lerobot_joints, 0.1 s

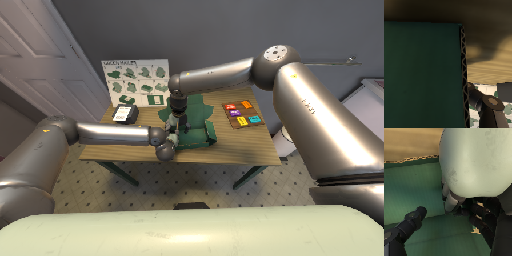R joints 99 0 -117 80 -59 13 80, 536 66 880, 1 11 -99, -5 99 11, 71, tips 0 -44 145, 23 44 146, 0 44 146, -23 42 147. L joints 69 32 -105 115 -57 -77 70, 539 108 838, 77 4 -64, -5 100 1, 5, tips 0 17 145, 23 -8 146, 0 -6 144, -23 -5 144. Torso joints 742. Base. Camera 128 -2 1460, 59 -2 -80, -3 -100 0
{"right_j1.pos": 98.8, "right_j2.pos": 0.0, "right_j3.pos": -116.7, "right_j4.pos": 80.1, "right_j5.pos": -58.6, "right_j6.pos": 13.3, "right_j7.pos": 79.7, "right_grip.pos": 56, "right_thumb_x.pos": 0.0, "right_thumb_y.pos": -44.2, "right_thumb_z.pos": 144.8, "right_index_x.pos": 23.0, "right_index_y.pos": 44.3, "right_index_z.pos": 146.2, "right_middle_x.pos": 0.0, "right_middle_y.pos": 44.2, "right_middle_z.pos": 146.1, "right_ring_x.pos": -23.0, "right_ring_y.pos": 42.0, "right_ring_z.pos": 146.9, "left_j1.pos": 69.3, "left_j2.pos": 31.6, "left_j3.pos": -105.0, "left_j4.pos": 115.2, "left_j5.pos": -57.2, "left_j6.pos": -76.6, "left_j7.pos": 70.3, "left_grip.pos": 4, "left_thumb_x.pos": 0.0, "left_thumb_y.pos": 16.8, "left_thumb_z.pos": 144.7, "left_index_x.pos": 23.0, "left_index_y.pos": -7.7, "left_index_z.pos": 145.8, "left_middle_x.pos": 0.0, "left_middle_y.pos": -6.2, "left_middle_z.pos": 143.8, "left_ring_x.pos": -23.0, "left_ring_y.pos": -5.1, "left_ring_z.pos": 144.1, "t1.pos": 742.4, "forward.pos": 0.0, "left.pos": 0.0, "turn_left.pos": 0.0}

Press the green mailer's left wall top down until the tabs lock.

{"right_j1.pos": 97.9, "right_j2.pos": -0.7, "right_j3.pos": -117.6, "right_j4.pos": 79.2, "right_j5.pos": -58.6, "right_j6.pos": 13.0, "right_j7.pos": 79.4, "right_grip.pos": 55, "right_thumb_x.pos": 0.0, "right_thumb_y.pos": -44.6, "right_thumb_z.pos": 144.8, "right_index_x.pos": 23.0, "right_index_y.pos": 43.3, "right_index_z.pos": 146.9, "right_middle_x.pos": 0.0, "right_middle_y.pos": 42.8, "right_middle_z.pos": 147.0, "right_ring_x.pos": -23.0, "right_ring_y.pos": 42.8, "right_ring_z.pos": 147.0, "left_j1.pos": 69.5, "left_j2.pos": 31.7, "left_j3.pos": -105.4, "left_j4.pos": 115.1, "left_j5.pos": -56.8, "left_j6.pos": -76.1, "left_j7.pos": 70.3, "left_grip.pos": 0, "left_thumb_x.pos": 0.0, "left_thumb_y.pos": 9.9, "left_thumb_z.pos": 142.4, "left_index_x.pos": 23.0, "left_index_y.pos": -5.5, "left_index_z.pos": 144.5, "left_middle_x.pos": 0.0, "left_middle_y.pos": -1.7, "left_middle_z.pos": 141.6, "left_ring_x.pos": -23.0, "left_ring_y.pos": -0.3, "left_ring_z.pos": 141.7, "t1.pos": 741.5, "forward.pos": 0.2, "left.pos": 0.0, "turn_left.pos": 0.0}
